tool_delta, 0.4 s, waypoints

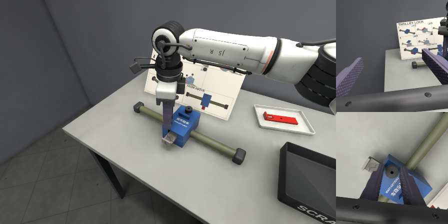R 2 368 354, 0 100 0, 13 0 99, 35. L -430 196 253, 54 7 84, 84 -3 -54, 128. Base. Camera 1253, 0 68 73, 100 0 0

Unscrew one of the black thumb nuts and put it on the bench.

R499500501500500609500 L500500500 B500500500
